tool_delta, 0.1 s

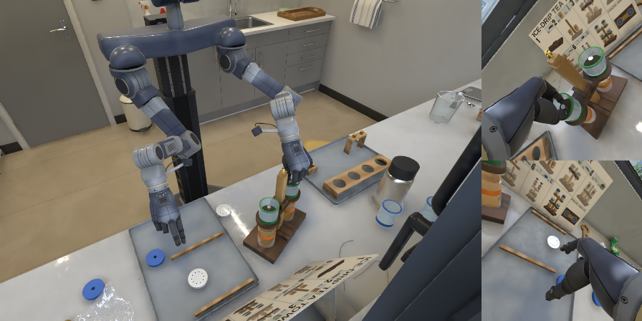R -209 682 495, 0 100 0, 43 0 -91, 95, tips 15 -9 124, 24 100 126, 6 101 126, -10 40 66, -22 39 60. L 155 607 617, 0 100 2, -40 -1 92, 1, tips 15 -36 125, 16 -58 126, 6 -45 63, -10 -43 56, -22 -42 51. Base. Camera 800, -1 64 77, 100 1 0

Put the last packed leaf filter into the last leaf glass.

R504531512500500496486t500507500i500494499m500493500r500500500l500500500 L501500502500500500501t500502500i500499500m500500501r500500500l500500500 B500500500
